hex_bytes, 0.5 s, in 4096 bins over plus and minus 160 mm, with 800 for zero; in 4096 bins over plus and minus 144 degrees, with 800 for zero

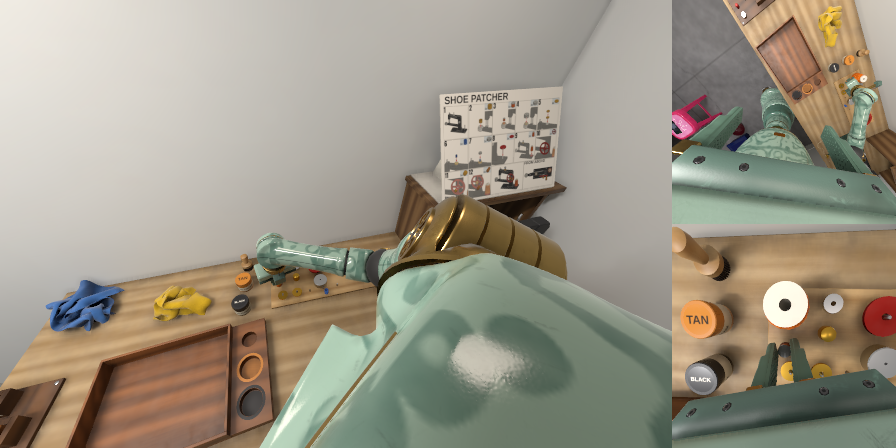R -194 639 431, -14 96 22, 88 2 47, 18. L -336 82 66, 0 100 0, 50 0 87, 110. Base. Head -60 42. Camera 1448, 0 67 74, 100 0 0

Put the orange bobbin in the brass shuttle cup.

8749703477EF7FC83DE0F800800800800800800000800800800800800
